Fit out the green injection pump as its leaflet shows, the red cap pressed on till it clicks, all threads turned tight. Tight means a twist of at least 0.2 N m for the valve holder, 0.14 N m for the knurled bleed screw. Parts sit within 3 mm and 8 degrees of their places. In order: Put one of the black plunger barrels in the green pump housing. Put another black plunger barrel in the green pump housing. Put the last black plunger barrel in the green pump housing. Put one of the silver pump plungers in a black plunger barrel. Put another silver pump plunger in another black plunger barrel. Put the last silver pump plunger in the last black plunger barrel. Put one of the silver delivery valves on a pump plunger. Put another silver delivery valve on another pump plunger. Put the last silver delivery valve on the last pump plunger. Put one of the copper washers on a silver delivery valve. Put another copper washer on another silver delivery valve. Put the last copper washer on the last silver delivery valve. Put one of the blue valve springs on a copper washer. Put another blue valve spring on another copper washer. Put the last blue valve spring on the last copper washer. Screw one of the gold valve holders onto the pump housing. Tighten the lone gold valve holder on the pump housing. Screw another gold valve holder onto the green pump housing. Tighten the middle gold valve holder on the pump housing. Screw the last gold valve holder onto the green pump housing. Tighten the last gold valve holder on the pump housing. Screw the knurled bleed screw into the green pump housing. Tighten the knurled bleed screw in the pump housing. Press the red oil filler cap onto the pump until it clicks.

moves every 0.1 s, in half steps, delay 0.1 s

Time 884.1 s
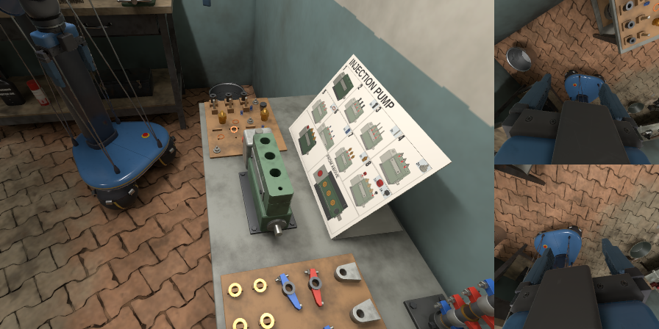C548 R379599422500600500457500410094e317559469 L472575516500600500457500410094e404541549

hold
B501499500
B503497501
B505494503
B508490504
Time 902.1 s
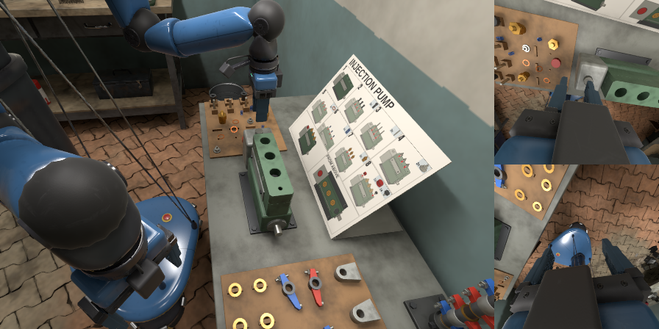C548 R466604281500600500445500417094e402568323 L510608397500600499517499401036e434565422

L486532605
L484532605
L486532603
L486532605
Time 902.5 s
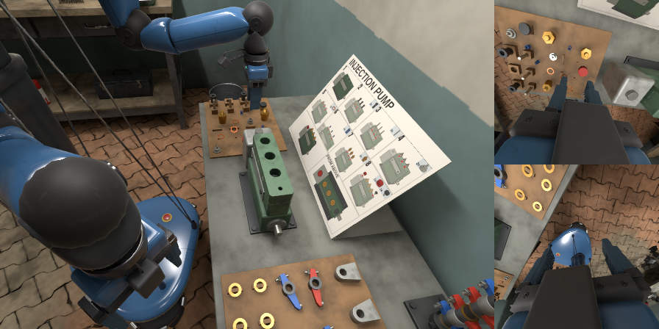C548 R466604281500600500445500417094e402568323 L506615420500600499517499401036e427567428

L486532605
L486532605
L486532603
L486532599
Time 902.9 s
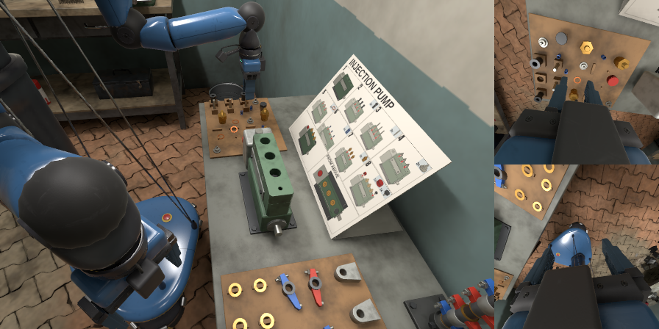C548 R466604281500600500445500417094e402568323 L503622443500600499517499401036e424567431

L488528593
L491520571
L496512547
L498506523
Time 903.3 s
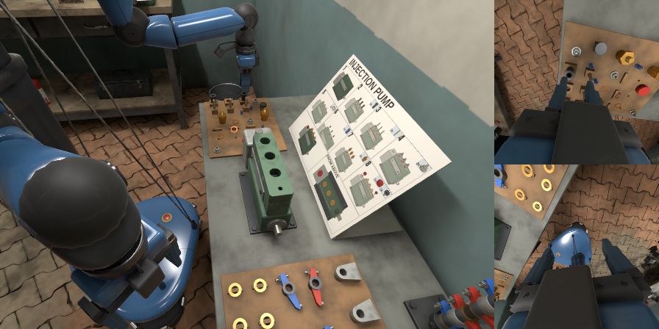C548 R466604281500600500445500417094e402568323 L500628461500600499517499401036e425567434

L500502506
hold
hold
L500510500
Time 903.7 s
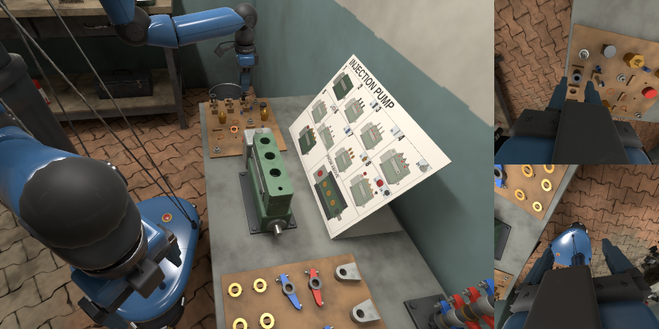C548 R466604281500600500445500417094e402568323 L500628463500600500517500401036e426567434

L500520500
L502526501
L503528499
L501526498
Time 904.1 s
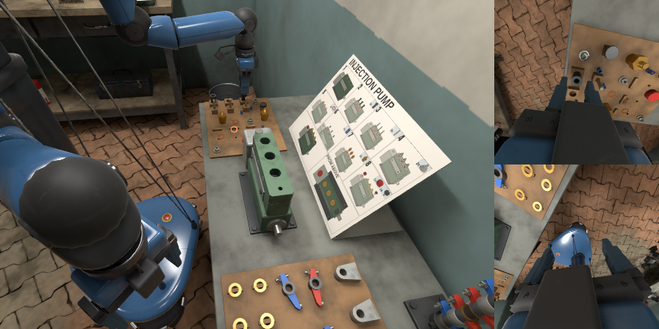C548 R466604281500600500445500417094e402568323 L500633463500600500517500401036e426567434

L498518499
hold
L500502500
L500500500500500500483
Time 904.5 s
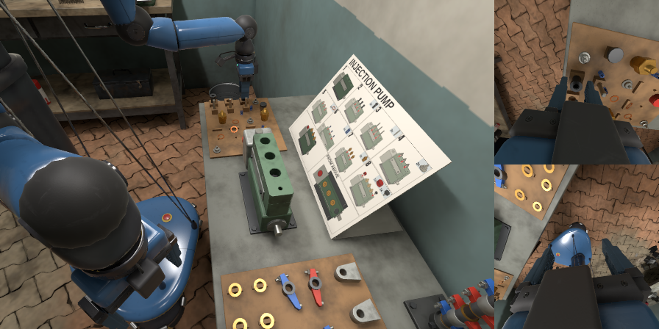C548 R466604281500600500445500417094e402568323 L500636463500600500517500401036e426567434

hold
hold
hold
hold
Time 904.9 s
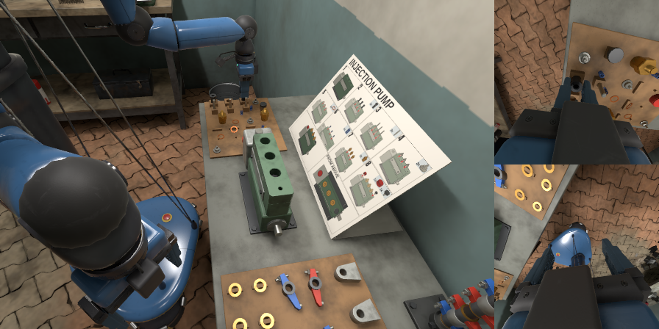C548 R466604281500600500445500417094e402568323 L500636463500600500517500401024e426567434

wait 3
L500482500
L501460496
L502436482
L505422463
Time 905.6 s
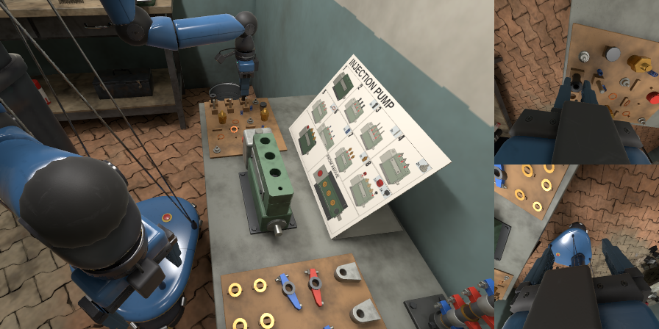C548 R466604281500600500445500417094e402568323 L501628461500600500517500401024e425567433

L507430439
L510446419
L513458405
L515466399
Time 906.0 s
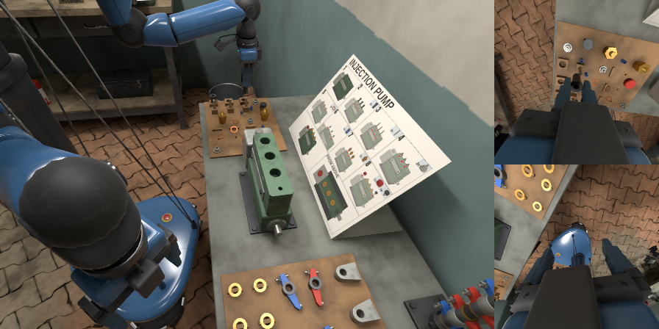C548 R466604281500600500445500417094e402568323 L502616447500600501517501401024e425567431

L516468397
L516468397
L516468397
L514468397498500499500
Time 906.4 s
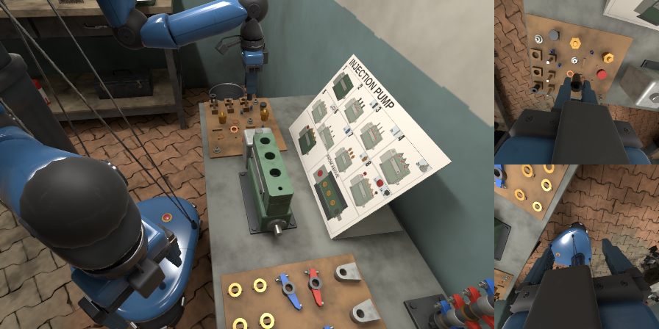C548 R466604281500600500445500417094e402568323 L506609425500600501517501401024e428567427

L514468395
L516468395499500497500
L516468395497500497500
L514468397497500497500
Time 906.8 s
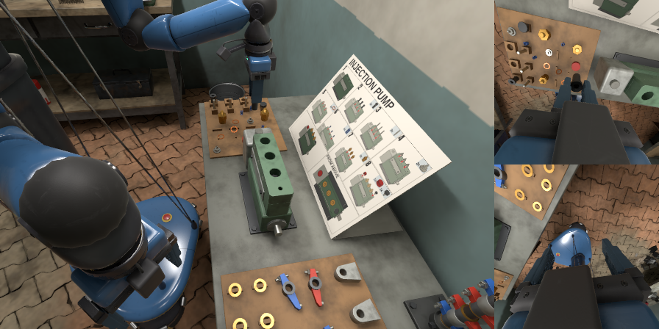C548 R466604281500600500445500417094e402568323 L509602403502600500517500401024e435565422

L514468397
L516470397498500499500
L514478395
L514488395
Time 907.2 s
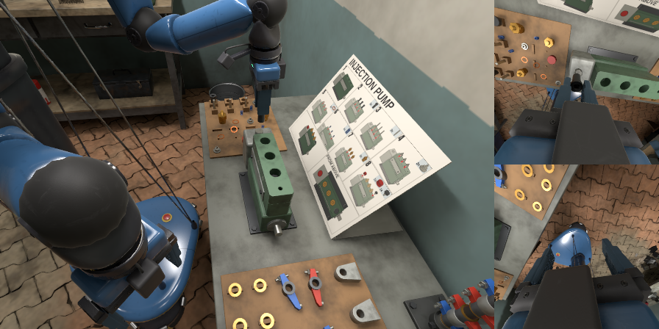C548 R466604281500600500445500417094e402568323 L512596380503600499517499402024e443561412

L513494398499500502500
L512496409501500504500
L508498431
L505500455
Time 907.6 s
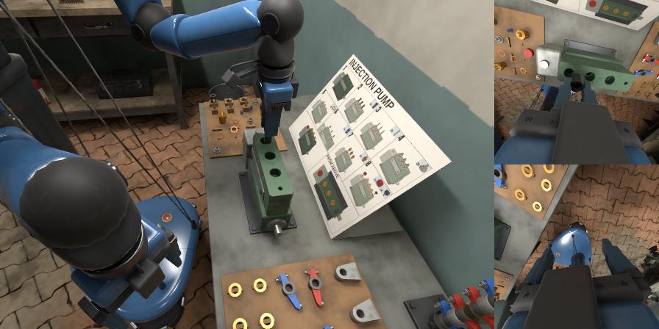C548 R466605280500600500445500417094e402568323 L515595358500600500517500402024e451555401

L503500480
L502498494500500500500
hold
hold
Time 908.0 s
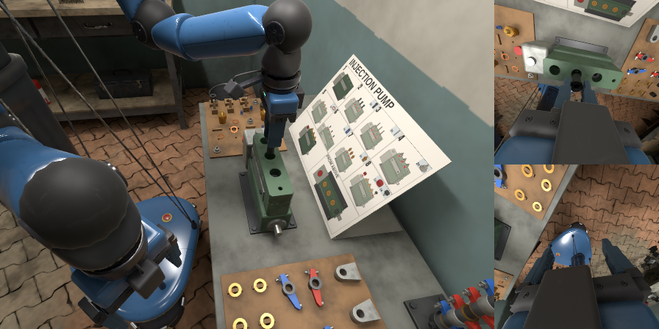C548 R466604281500600500445500417094e402568323 L516595355500600500517500402024e452554400

L497510501
L497520501
L497526501
L500526500
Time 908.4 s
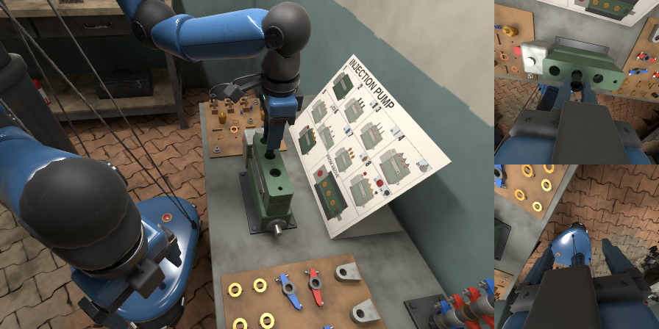C548 R466604281500600500445500417094e402568323 L516599355500600500517500402024e451554400

L500526500
L500524500
L500524500
L500522500
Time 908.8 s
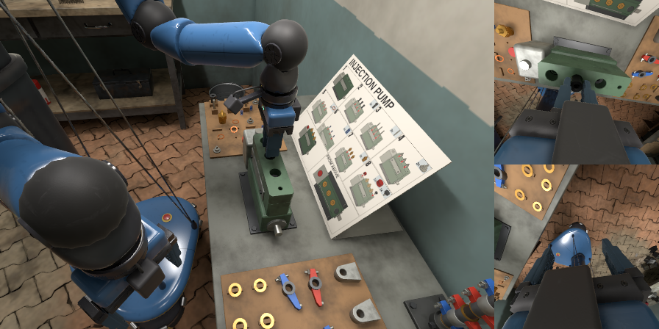C548 R466604281500600500445500417094e402568323 L516604355500600500517500402024e451555401

L500512500
hold
hold
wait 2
L500500500500500500510
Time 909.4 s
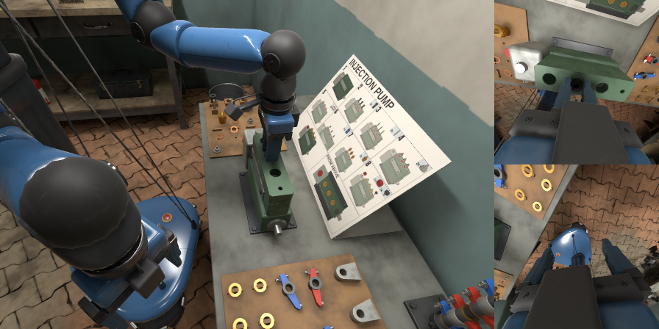C548 R466604281500600500445500417094e402568323 L516606355500600500517500402024e451555401

L500500500500500500507
hold
hold
hold
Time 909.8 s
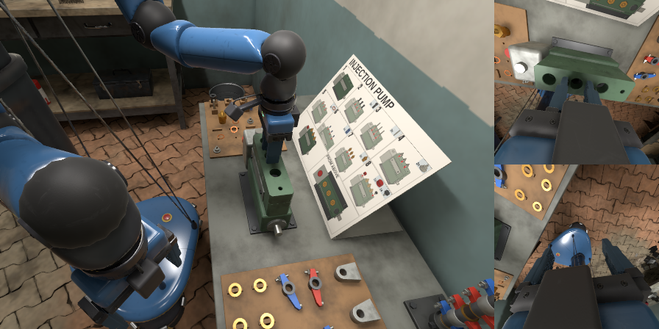C548 R466604281500600500445500417094e402568323 L516606355500600500517500402034e451555401

hold
hold
hold
L495486509
L491476520500500500505
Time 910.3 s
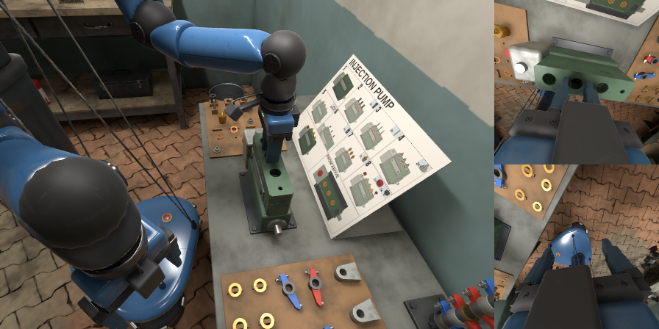C548 R466605281500600500445500417094e402568323 L515605355500600500517500402031e450555401

L483482543
L473492565
L464500583
L462504593
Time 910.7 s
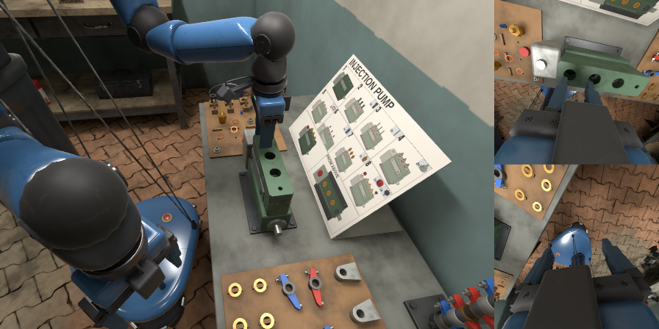C548 R466605281500600500445500417094e402568323 L510603368500600500517500402036e443561409

L461510597
L460514594
L461520592
L461526590
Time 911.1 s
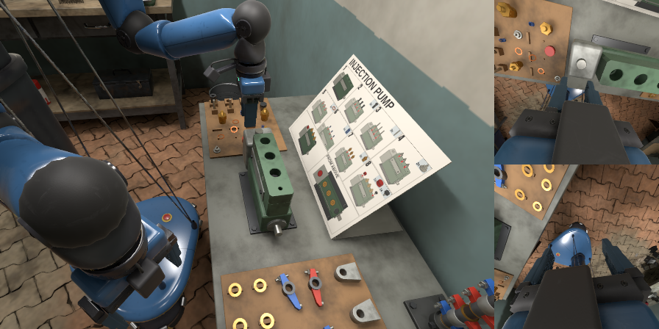C548 R466604281500600500445500417094e402568323 L501606389500600500517500402036e430566420

L461530590
L461530590
L461530590
L463530591
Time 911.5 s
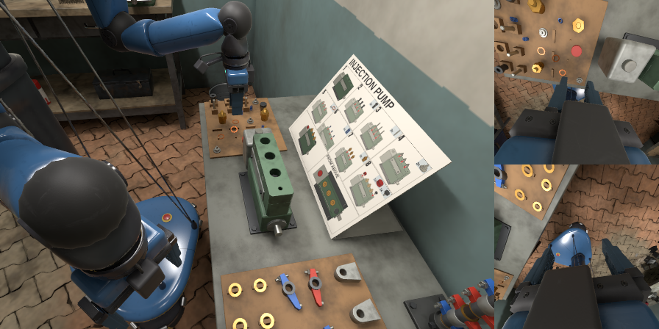C548 R466604281500600500445500417094e402568323 L492612409500600500517500402036e416568427

L463530591
L461530590
L461530590
L461530590
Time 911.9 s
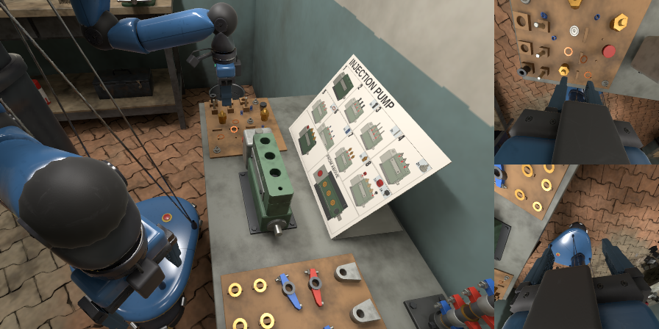C548 R466604281500600500445500417094e402568323 L484619429500600499517499402036e404568428

L463530591
L463530591
L464528587
L468524578
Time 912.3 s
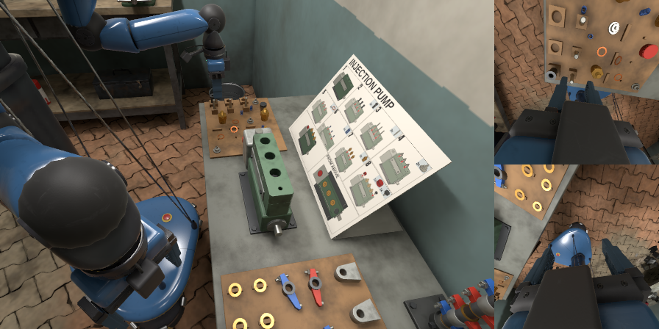C548 R466604281500600500445500417094e402568323 L475625448500600499517499402036e399567424

L476520560
L484514539
L493506519
hold
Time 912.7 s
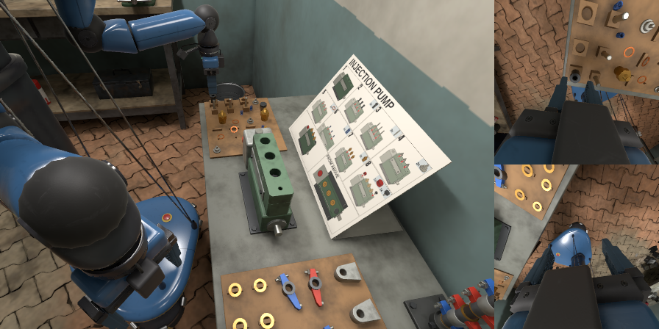C548 R466604281500600500445500417094e402568323 L471629458501600500517500401036e400567422

hold
hold
L502510501
L501520503
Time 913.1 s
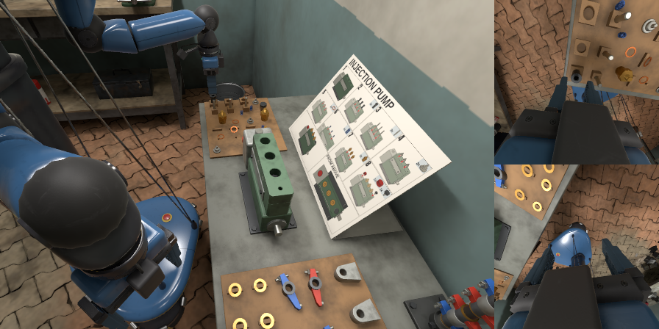C548 R466604281500600500445500417094e402568323 L472630458500600500517500402036e400567422

L501526503
L500528500
L500522500
L500516500
